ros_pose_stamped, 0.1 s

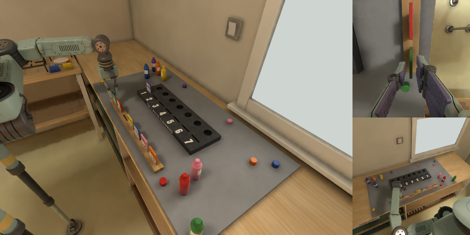R 600 246 99, 0 0 -100, -100 0 0, 20. Base. Camera 431 -614 606, 43 64 -64, 84 -54 2
pose: {position: {x: 0.6001, y: 0.2462, z: 0.0994}, orientation: {x: 0.706, y: -0.708, z: 0.001, w: 0.001}}
gripper: {position: 0.0200}
base: {forward: 0.0000, left: 0.0000, turn_left: 0.000}

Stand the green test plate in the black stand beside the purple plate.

pose: {position: {x: 0.5999, y: 0.2456, z: 0.0855}, orientation: {x: 0.706, y: -0.708, z: 0.001, w: 0.001}}
gripper: {position: 0.0000}
